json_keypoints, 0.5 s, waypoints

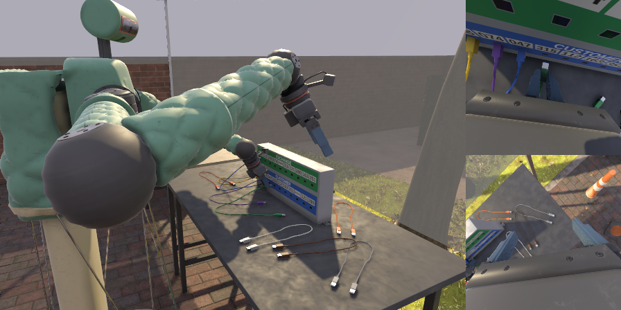R 571 -501 403, 47 -17 -87, -35 -94 0, 110. L 669 71 69, 50 6 -86, 12 -99 0, 13. Base. Camera 151 -1140 590, 27 92 -28, 96 -29 -2
{"right": {"points": [514.5, -480.6, 506.5, 593.5, -440.7, 402.7, 547.6, -562.3, 402.3]}, "left": {"points": [609.0, 63.3, 172.9, 671.3, 54.2, 69.5, 667.5, 86.9, 69.5]}, "base": [0.0, 0.0, 0.000]}

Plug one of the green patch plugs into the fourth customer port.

{"right": {"points": [515.2, -481.9, 505.7, 594.2, -442.0, 401.8, 548.3, -563.6, 401.5]}, "left": {"points": [617.7, 67.4, 168.5, 679.2, 65.7, 65.0, 676.6, 85.5, 65.0]}}
